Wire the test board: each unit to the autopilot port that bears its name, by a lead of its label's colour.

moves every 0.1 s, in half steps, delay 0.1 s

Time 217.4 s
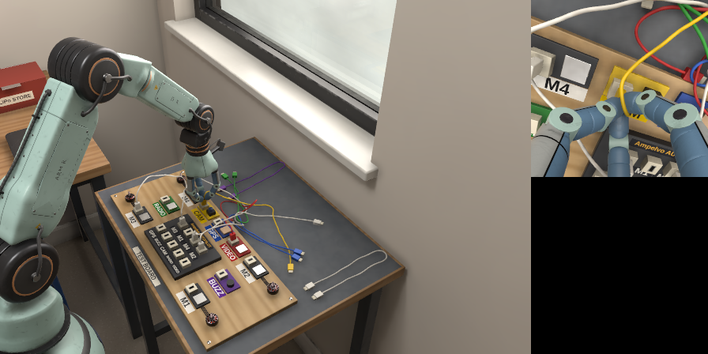C538 R456718514501600500543500410000t500497646i510504647m492504647e418599460

hold
R499516503t500513491i478489486m521488485
R499510503t500502496i489495493m510495493
R499504503t500490499i502503498m497502498
R498500501t500486501i506506500m493505500
R500496500t500486502i507506501m492506501
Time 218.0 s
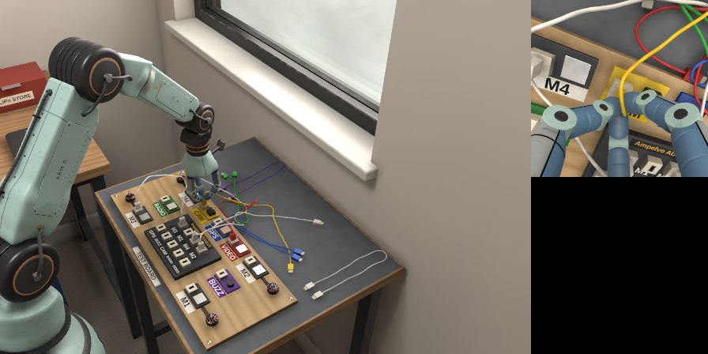C538 R456718514501600500543499410002t500493645i510504646m491504646e418599460

R500490500t500493501i506504501m494504501
R500482500i502501500
R500472500
R499462498
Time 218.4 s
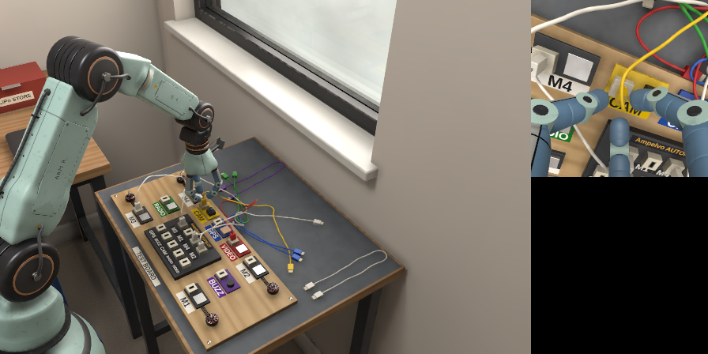C538 R456716514500600500543500410022t500481646i516510646m484509647e417598459

R500454496
R507444491
R522438483500494500500
R545448466500474500500
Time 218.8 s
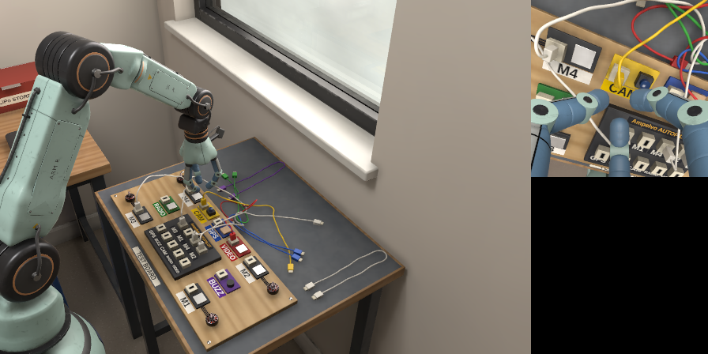C538 R456706513500600500543500410022t500481646i516509646m484509647e414594454

R565462452498456501500
R578478445498448501500
R583492443500444500500
R583500441500444500500
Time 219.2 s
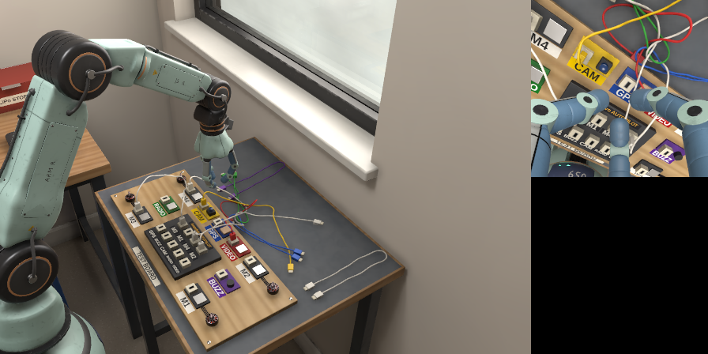C538 R469697503500600500567500425022t500481646i516509646m484509647e417592448

R582502439500444500500
R581508442500446500500
R581510444499446498500
R581516442499446498500
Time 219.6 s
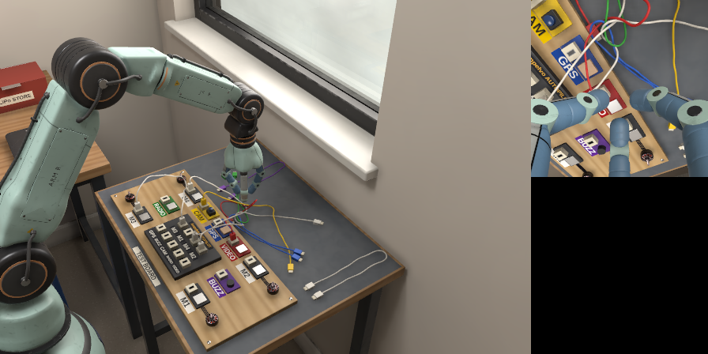C538 R488697490499600501591501459022t500481646i516509646m484509647e425595446

R579522443497444499500
R574534447495444498500
R571544450494444496500
R562560455493446494500
